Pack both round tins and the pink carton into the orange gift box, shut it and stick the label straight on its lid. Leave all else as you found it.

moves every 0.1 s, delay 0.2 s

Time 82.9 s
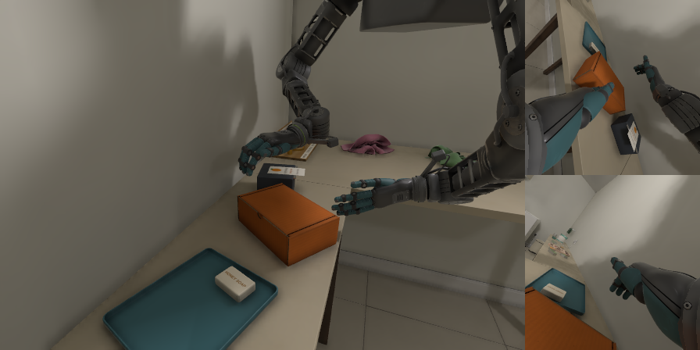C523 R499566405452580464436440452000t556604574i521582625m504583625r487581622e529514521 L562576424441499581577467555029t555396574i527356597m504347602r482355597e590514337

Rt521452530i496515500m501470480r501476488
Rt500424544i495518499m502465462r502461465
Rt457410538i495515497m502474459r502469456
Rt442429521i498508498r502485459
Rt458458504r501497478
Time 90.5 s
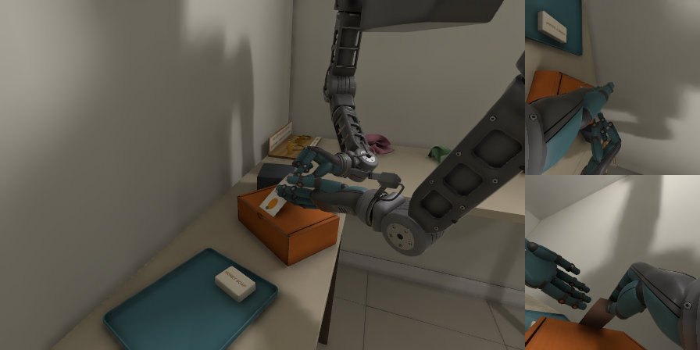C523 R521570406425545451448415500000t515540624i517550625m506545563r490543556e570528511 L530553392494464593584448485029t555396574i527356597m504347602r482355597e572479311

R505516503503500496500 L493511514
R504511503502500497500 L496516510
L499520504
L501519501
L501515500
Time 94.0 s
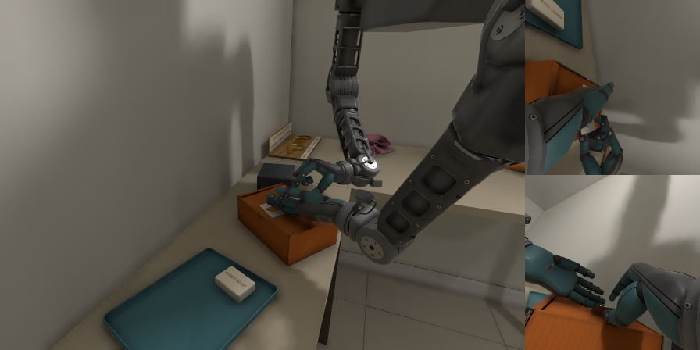C523 R524578408428552454443418497009t515528624i515562626m507542573r490540565e572528511 L525564400495463593587452486029t555396574i527356597m504347602r483361602e566492319

R509500505 Lr477486476
R510501506t500498501
R512501507 Lr477486475
R516497510501499499500 Lr477485473
R522492514503498498500t499498500 Lr477484472
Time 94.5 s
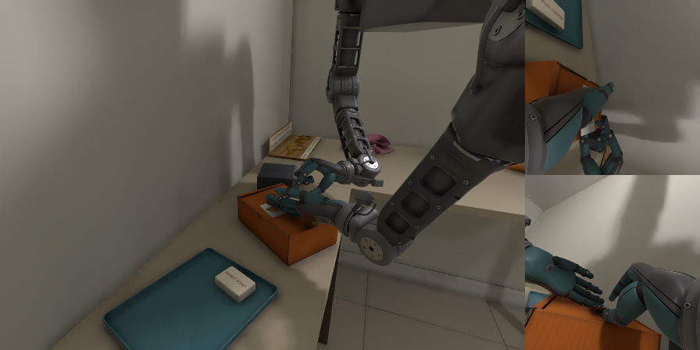C523 R525578409428552454443418497009t516529624i515562626m507543574r490540566e573528511 L525564400495463593587452486029t555396574i527356597m504347602r483361603e566492320

R520489514507497494500t499500500 Lr478483471
R508489509513494490500t499504500 Lr478484471
R501489504518492487500
R500489504520491486500t500503499
R500489502518491486500t500501499 Lr478484470
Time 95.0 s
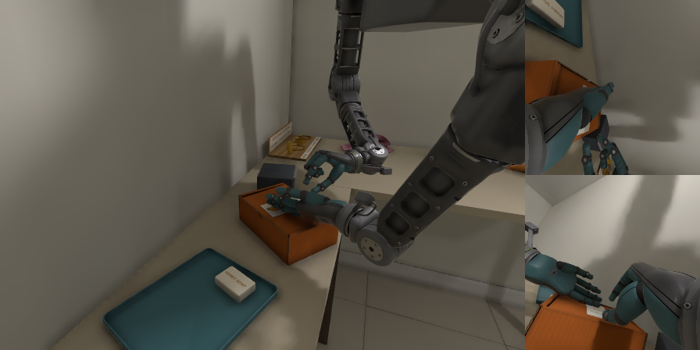C523 R532575414435562456437424487009t515528625i515562626m507543574r490540566e576527522 L525564400495462592587453485029t555396574i527356597m504347602r482360602e566492320

R500491503517492488500e501497513 Lr478484469
R500493502514493490500 Lr478484468
R500496502510495493500
R500497501506497496500 Lr477485469
hold
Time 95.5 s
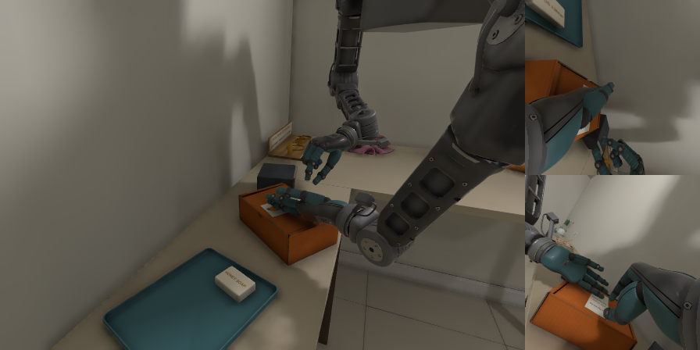C523 R533572415457585471426448457007t515531624i515562626m507543574r490540566e578525531 L526564401495462592587453485029t555396574i527356597m504347602r483359602e566493320

R500500501 Lr477486470
Lr477486471
hold
Lr477486472
Lr477486472
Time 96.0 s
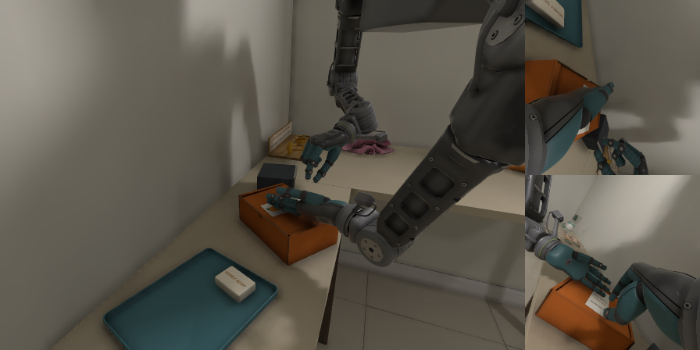C523 R533571416461588474426453452007t515531624i515562626m507543574r490540566e577525531 L526564400495462592587453485029t555396574i527356597m504347602r483359602e566493320

hold
R500501501 Lr477485470
hold
hold
Lr477485471
Lr477485471
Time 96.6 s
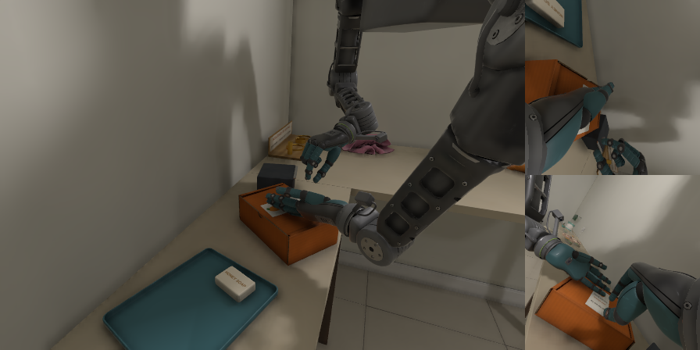C523 R533571416461588474426453452007t515531624i515562626m507543574r490540566e577525531 L526564401495462592587453485029t555396574i527356597m504347602r483359601e566493320

Ri500501500 Lr477485470
Rt514505500i499514501m499501503r500500501 Lr477484468
Rt537522492i498542497m498511532r499500518 Lr477484466
Rt548540477i505560486m496554551r497523546 Lr477484468
Rt535552462i507560475m497598529r494574547
Rt504554456i510540475m499597494r493600513
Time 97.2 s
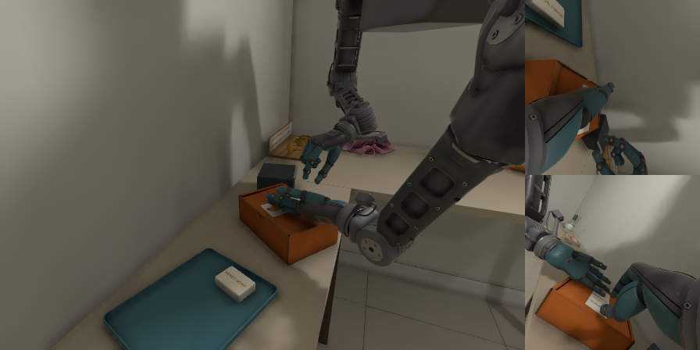C523 R533571416461588474426453452009t532537624i514579627m506544583r490539571e577525531 L526564401495461592587453485029t555396574i527356597m504347602r483358601e566493320

Rt492535471i508520484m502558476r495579485 Lr477483466
Rt493516485i505508492m502519485 Lr477483466
Rt494505497m501505495r500511490
R500502500501500499500t496502500 L501509496
R497508496502500497500 L503498494498501494500e499488492
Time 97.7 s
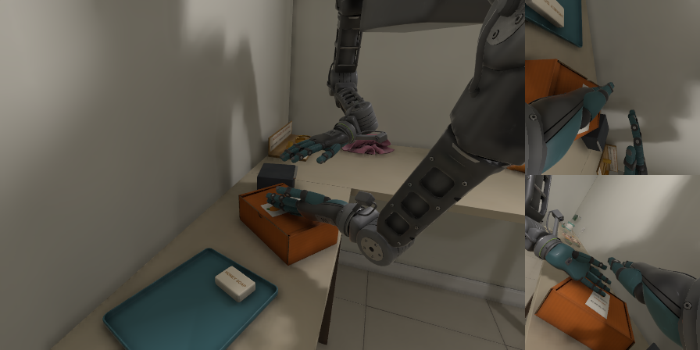C523 R533571416461588474426453452031t560601575i526642598m504652604r482641601e577525531 L526564401495461592587453485029t555396574i527356597m504347602r483358600e566493320

R492517491503501495500t498500501m500500499 L504487489497502495500
R487529483505501493500t499501499 L507486473r479486468
R485538478506501490500m500500499 L511493458r484491475
R486541481505501491500m500500501 L512503454
R489539488503501494500m500500501 L509511458r491496486
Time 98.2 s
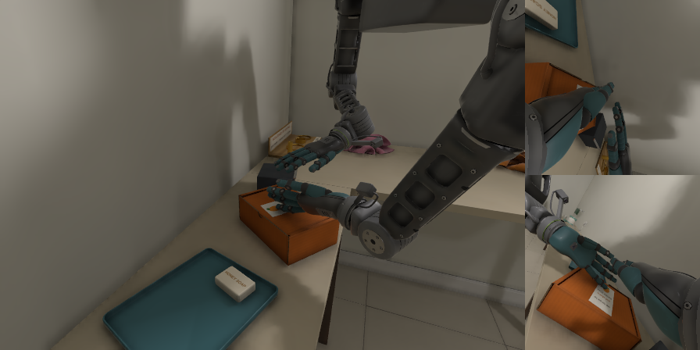C523 R530578413466592478423460451030t556603575i526643597m504653602r482645597e576527526 L527559398497462593586452483029t555396574i527356597m504347602r471348584e566487316

R495532494 L507518471r492497488
R499524498501500499500m500499500e494501491 L506521484r492496488
R505515502 L504517493r491494486
R511510507m500500499 L503512495r490493485
R518507511m500501499 Lr490492484
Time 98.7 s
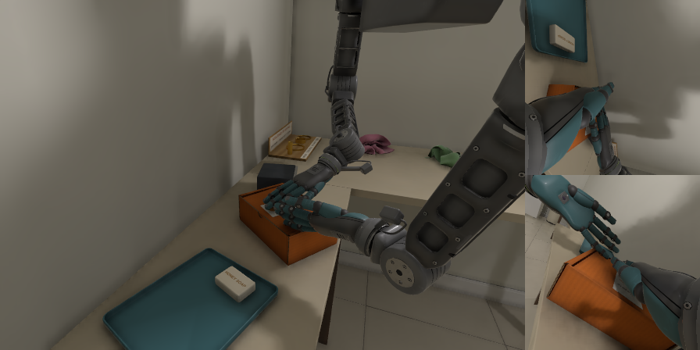C523 R526595407475595484419470450029t556604574i526643597m504653604r483645597e572529514 L530561382498462592586453482029t555396574i527356597m504347602r477351590e569485314

R523505515 Lr490492485
R526503516m500499500 Lr490492486
R526502516m500497503r500499501 Lr490492487
R525502515i501498502m500496503 Lr490493488
R525502516m500495504 Lr490494489
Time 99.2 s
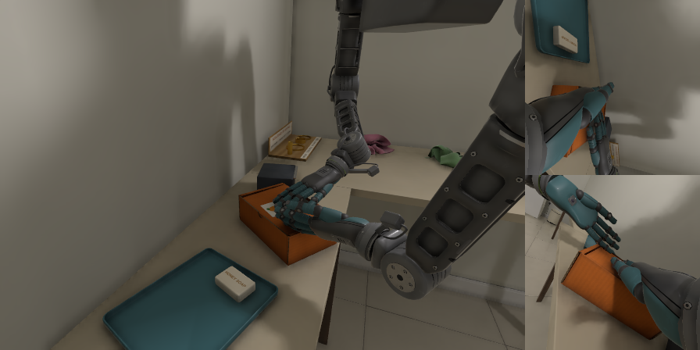C523 R533597411474595483419469450031t556604574i526645595m504656599r483646596e576528518 L530563382498462593586452483029t555396574i527356597m504347602r481353595e569486315

R526503516i501498502m500495504r500498502 Lr490494489
R526501516i500498502m500498500 L504503497r490495491
R523492514i500498503m500495503e507495516 L505494496r490495492
R518480513m500497501 L508483494r490493488
R506465516499500501500i499499501m500500498 L516472490r492495491
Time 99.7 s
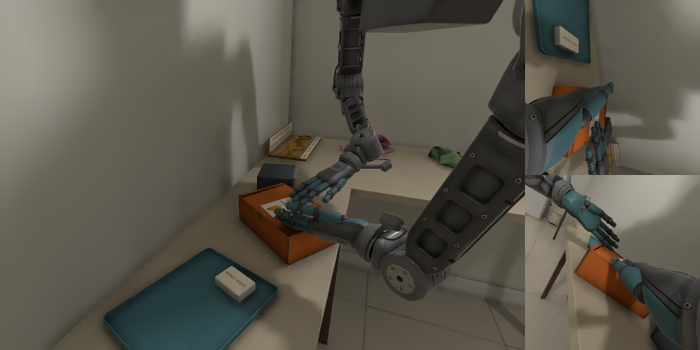C523 R544597418473595483419468450030t556604574i527644596m504655601r483645597e582526525 L530563382497463593586452483029t555396574i527356597m504347602r482354597e569486315

R497457521498500503500i499501499m500503498 L524464486r498498496
R490457526498500504500m500502500r500501500 L531464484r507505508
R488461525497500504500 L533469484r509506510
R490471520e494488525 L527477487r508505508
R493481514499500502500e494492517 L518485492r504503504
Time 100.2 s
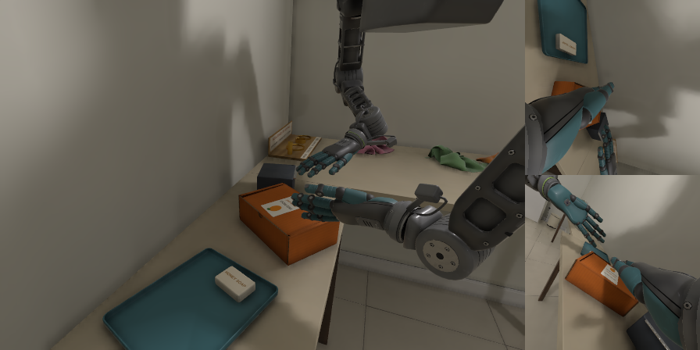C523 R546580428471594482420466450029t556604574i526643597m504654601r483645598e584522539 L539550376495464593584449485029t555396574i527356597m504347602r474350589e579472307

R496491506 L508493496
R498497502
hold
R500500500500500501500
L500500500
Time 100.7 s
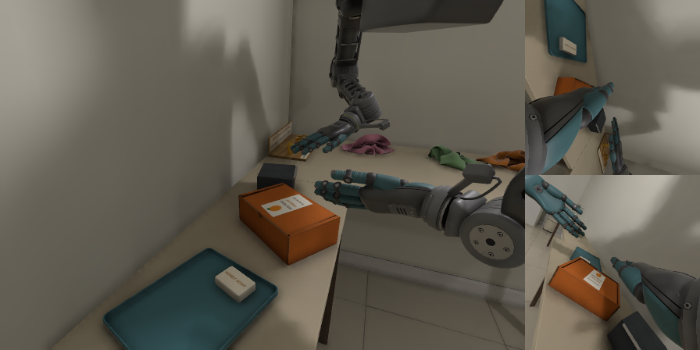C523 R543571434468593480421462451029t556604574i526644597m504654602r483645598e582518546 L547543372495464593584449485029t555396574i527356597m504347602r482355598e587464304

hold
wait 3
R500501499
hold
hold
hold
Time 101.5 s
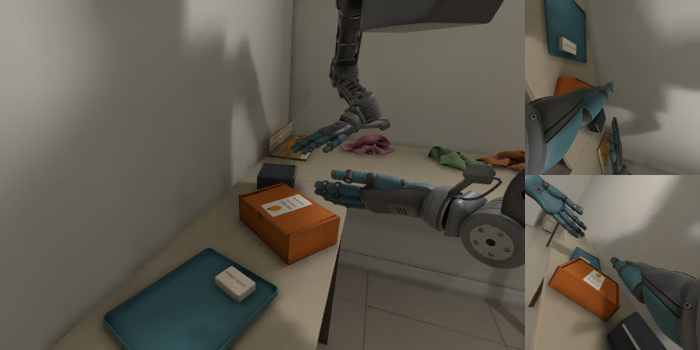C523 R543571434468592480422462451029t556604574i526644597m504654602r483645598e582518546 L547543372495464593584449484029t555396574i527356597m504347602r482355598e587464304

hold
hold
hold
hold
hold
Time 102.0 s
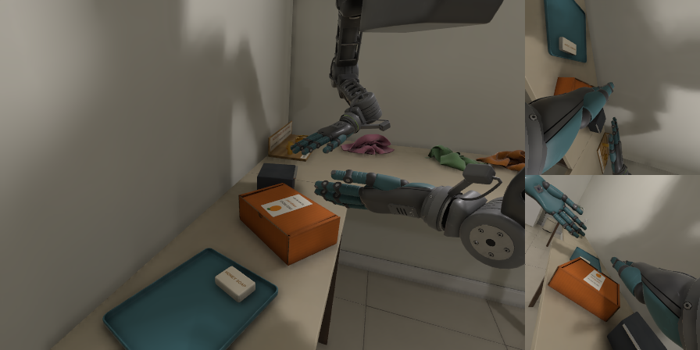C523 R543571433468592480422462451029t556604574i526644597m504654602r483645598e582518546 L547543372495464593584449484029t555396574i527356597m504347602r482355598e587464304

hold
hold
hold
hold
hold
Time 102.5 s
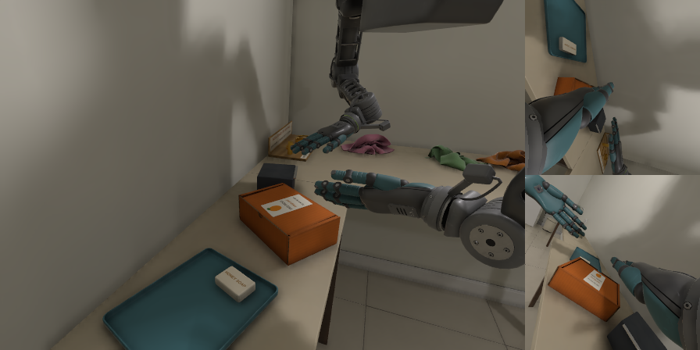C523 R543571433468592480422462451029t556604574i526644597m504654602r483645598e582518546 L547543372495464593584449484029t555396574i527356597m504347602r482355598e587464304

done
